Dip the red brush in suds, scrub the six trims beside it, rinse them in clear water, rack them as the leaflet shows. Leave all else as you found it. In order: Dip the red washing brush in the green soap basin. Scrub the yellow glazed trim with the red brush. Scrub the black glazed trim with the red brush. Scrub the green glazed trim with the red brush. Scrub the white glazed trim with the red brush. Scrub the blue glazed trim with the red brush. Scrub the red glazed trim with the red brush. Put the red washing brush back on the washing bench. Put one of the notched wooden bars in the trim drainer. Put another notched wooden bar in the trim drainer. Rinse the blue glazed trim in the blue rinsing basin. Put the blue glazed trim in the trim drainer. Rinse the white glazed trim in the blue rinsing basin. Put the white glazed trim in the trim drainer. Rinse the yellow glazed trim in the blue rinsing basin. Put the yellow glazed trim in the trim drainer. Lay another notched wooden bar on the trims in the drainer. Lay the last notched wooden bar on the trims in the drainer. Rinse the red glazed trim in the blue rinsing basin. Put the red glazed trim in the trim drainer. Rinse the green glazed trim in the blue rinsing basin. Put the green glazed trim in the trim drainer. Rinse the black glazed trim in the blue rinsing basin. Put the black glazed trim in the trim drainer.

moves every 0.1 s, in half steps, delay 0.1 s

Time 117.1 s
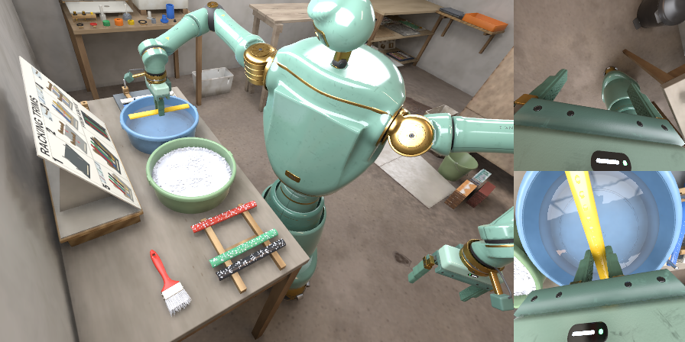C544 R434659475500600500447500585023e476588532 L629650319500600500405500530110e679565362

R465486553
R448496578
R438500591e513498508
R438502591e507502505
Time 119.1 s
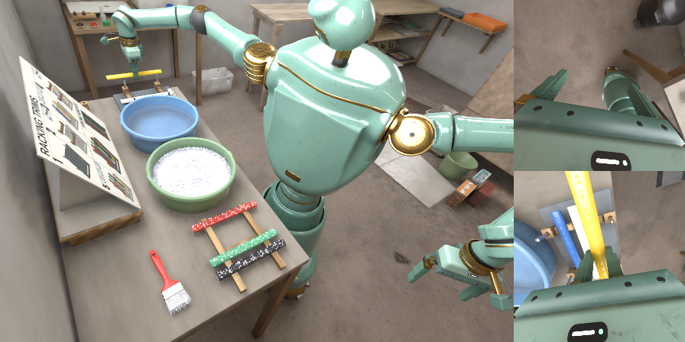C544 R396658532500600500447500585023e467591526 L629650319500600500405500530110e679565362

hold
hold
hold
hold
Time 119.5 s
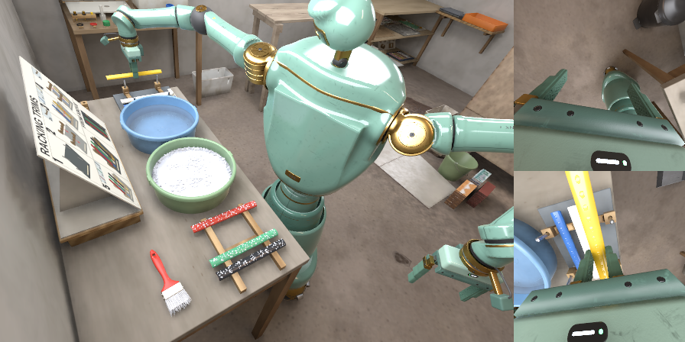C544 R396658532500600500447500585023e467591526 L629650319500600500405500530110e679565362

hold
hold
hold
hold
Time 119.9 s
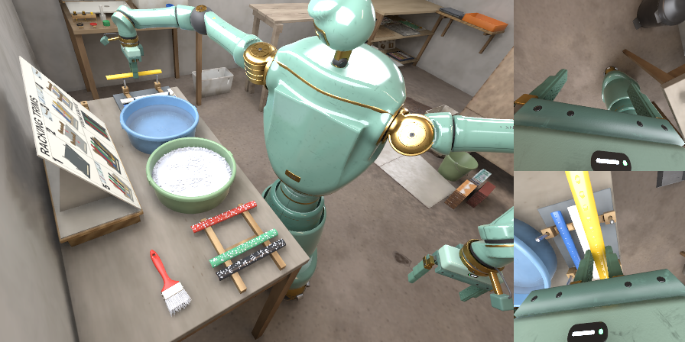C544 R396658532500600500447500585023e467591526 L629650319500600500405500530110e679565362

hold
hold
hold
hold
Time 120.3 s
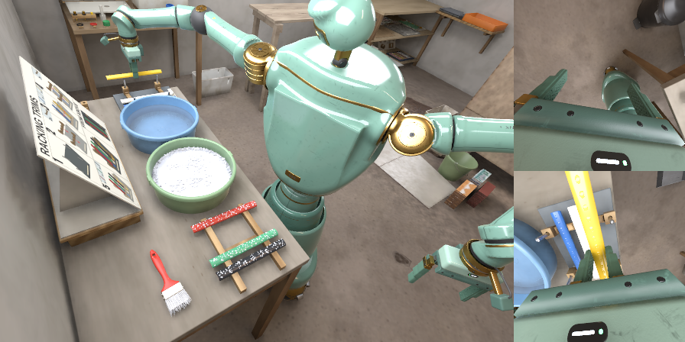C544 R396658532500600500447500585023e467591526 L629650319500600500405500530110e679565362

R509518506
R518542511502500498500
R525562518
R527570519
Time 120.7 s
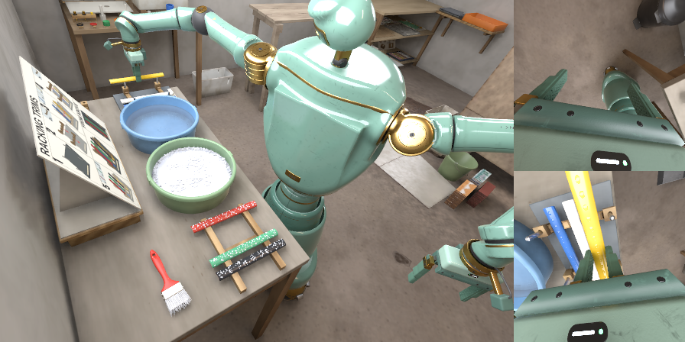C544 R400668535501600501447500585023e468592527 L629650319500600500405500530110e679565362

R520564514500500500500
R511552506
R504540501
R500528500e495514495
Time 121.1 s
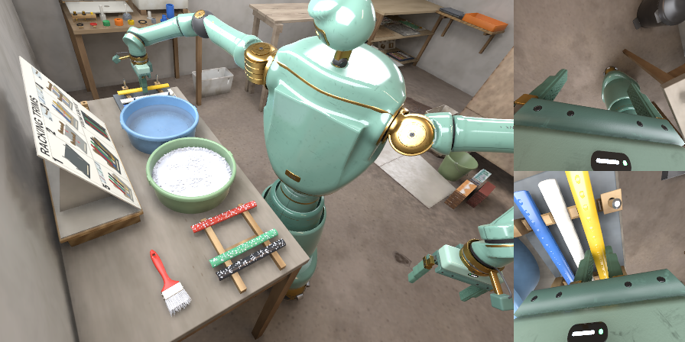C544 R402679536501600501447500585023e468595526 L629650319500600500405500530110e679565362

R500514500e496510497
Re498504500
hold
hold
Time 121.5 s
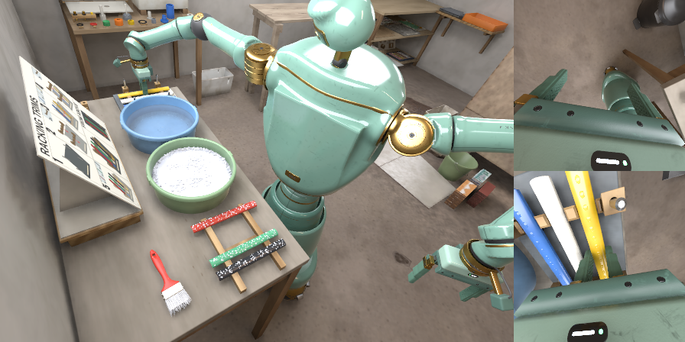C544 R402680536501600501447500585023e467596526 L629650319500600500405500530110e679565362

R500500500502500500515
R500498500502500500509
hold
hold
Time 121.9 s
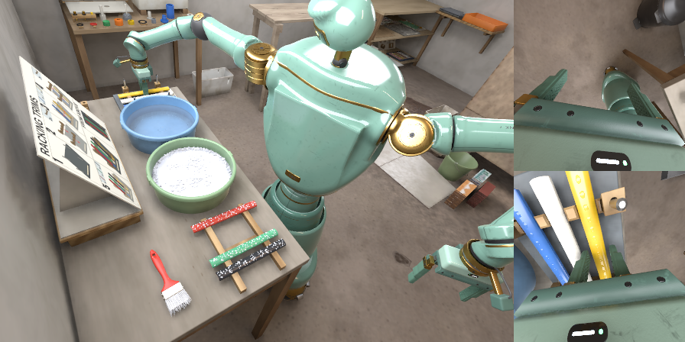C544 R402680536501600502447499585032e467596526 L629650319500600500405500530110e679565362

hold
hold
R502474500
R502446500498500500500
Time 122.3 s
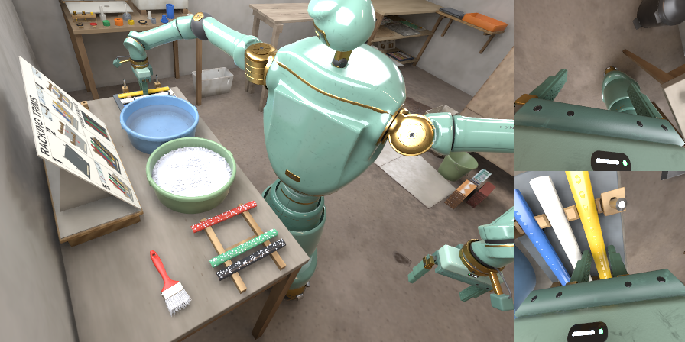C544 R402678536501600502447499585032e468595527 L629650319500600500405500530110e679565362

R502420502
R499410494500496500500
R491422468500478498500
R482444436500458498500e491486490
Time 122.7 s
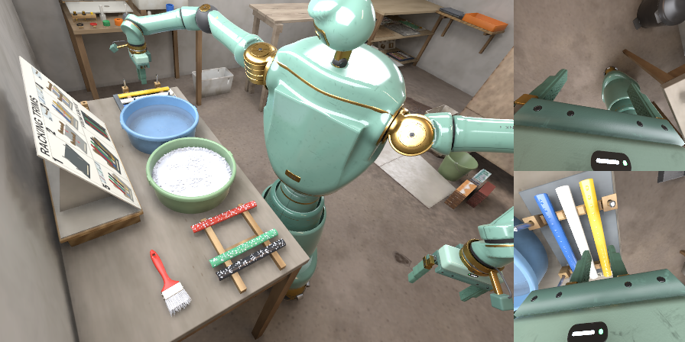C544 R402661534501600502442499581032e471589529 L630650319500600500405500530110e679565362

R477472411498444500500e480502484
R474490402498438500500
R473500398498434500500
R473500398498434500503
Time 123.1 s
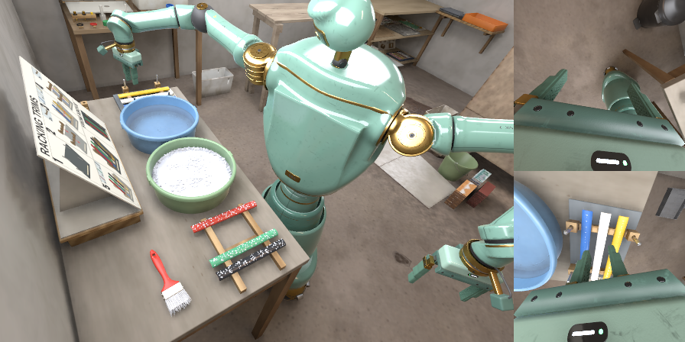C544 R395657511500600501410500543032e466590524 L629650319500600500405500530110e679565362

R473500396498434500500
R475500398500436500500
R475500398498436500500
R472500400498436502500
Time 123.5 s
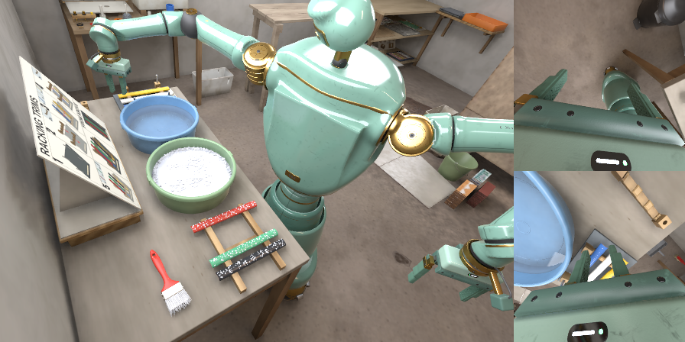C544 R390657491501600501400501501035e457594515 L629650319500600500405500530110e679565362

R471500398498436502500
R474498402498438500500
R479498419500448500500
R486498441500462502500
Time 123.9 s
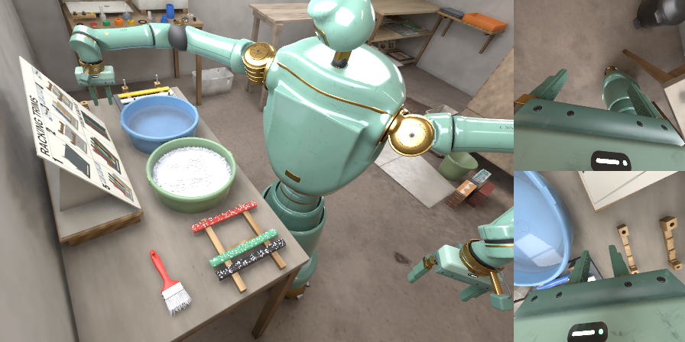C544 R384657471501600500409501458035e449601502 L629650319500600500405500530110e679565362

R491498468500480502500
hold
R500500500
hold
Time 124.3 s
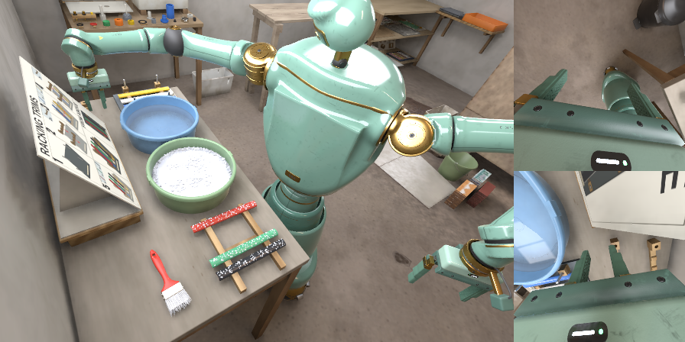C544 R383657467500600500413500450035e448602499 L629650319500600500405500530110e679565362

hold
B501492500
B501479500
B502467500
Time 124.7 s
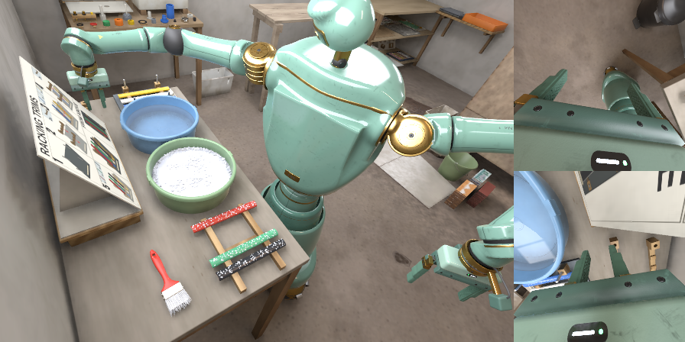C544 R380656469500600501413500450035e444602501 L627650320499600500405499530110e676565365

B502461499
B502461499
B502468500
B501480500
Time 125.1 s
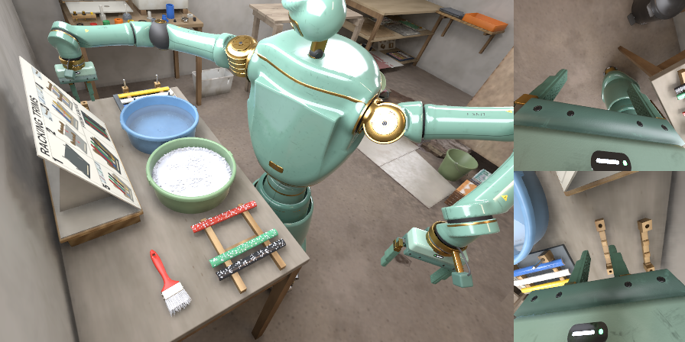C544 R366657479500600500413500451035e431602510 L613650330500600500405500530110e663565373

hold
hold
hold
hold
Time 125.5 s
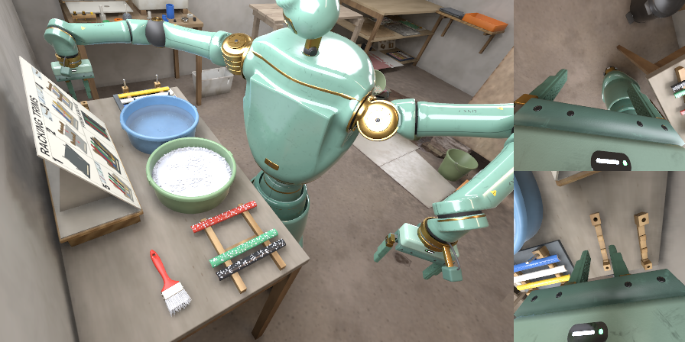C544 R365657479500600500413500451035e430602511 L612650330499600500405499530110e661565374

hold
hold
hold
hold
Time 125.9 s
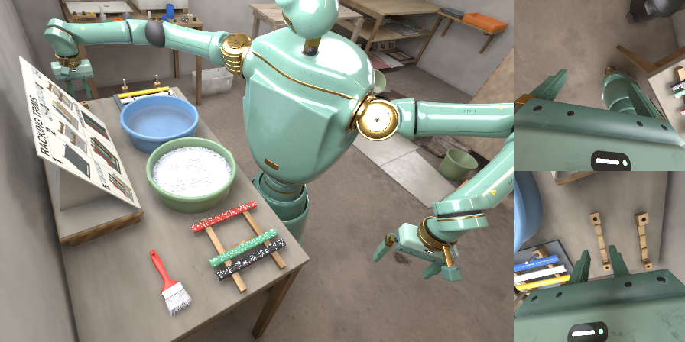C544 R365657479500600500413500451035e430602511 L611650331500600500405500530110e661565374

hold
hold
hold
hold
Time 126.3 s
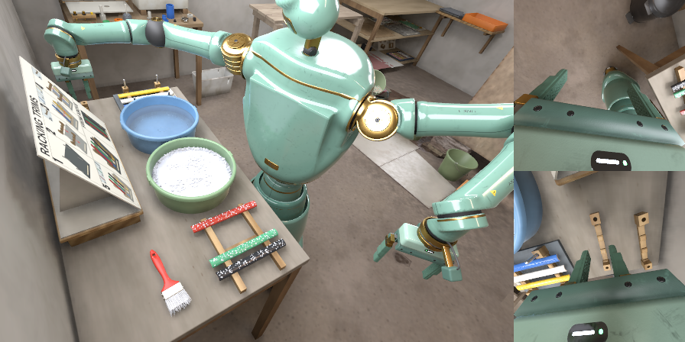C544 R365657480500600500413500451035e430602511 L611650331500600500405500530110e661565374

R497522508
R491548517
R486570524
R485580528500498502500
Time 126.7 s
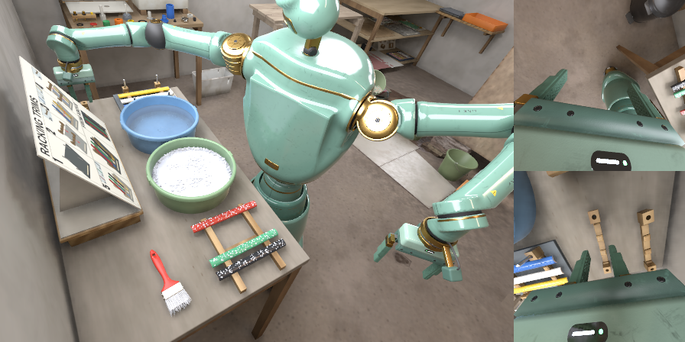C544 R363666483500600500413500451035e430605510 L611650331500600500405500530110e661565374

R488578522
R491570515
R497556508
R499542504
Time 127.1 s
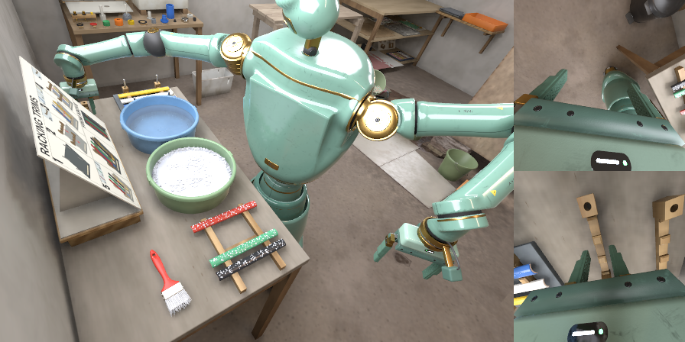C544 R361681486500600500414500450035e429610506 L611650331500600500405500530110e661565374

R500524500
hold
hold
hold
